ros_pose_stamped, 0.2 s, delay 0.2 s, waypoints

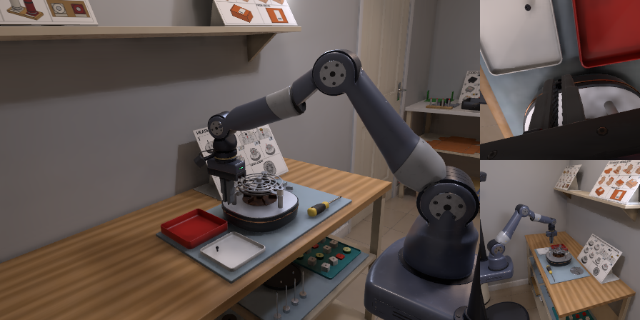R 587 169 143, 0 0 -100, 100 9 0, 8. Base. Camera -108 803 571, 67 -67 -31, -72 -69 -5
pose: {position: {x: 0.5875, y: 0.1690, z: 0.1427}, orientation: {x: 0.675, y: 0.738, z: 0.001, w: 0.002}}
gripper: {position: 0.0078}
base: {forward: 0.0000, left: 0.0000, turn_left: 0.000}

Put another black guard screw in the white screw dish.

pose: {position: {x: 0.5529, y: 0.2191, z: 0.1027}, orientation: {x: 0.925, y: 0.379, z: 0.003, w: -0.002}}
gripper: {position: 0.0000}
base: {forward: 0.0000, left: 0.0004, turn_left: 0.000}
